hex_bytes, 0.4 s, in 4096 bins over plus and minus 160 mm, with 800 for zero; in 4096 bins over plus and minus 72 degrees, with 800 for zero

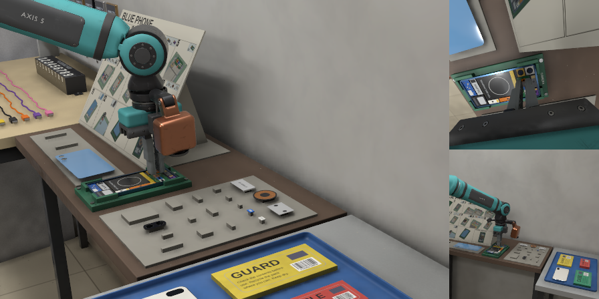R -158 469 1223, 0 100 0, 88 0 48, 7. Camera 504, -2 34 94, 100 6 0

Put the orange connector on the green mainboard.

8037FB833800800800F56
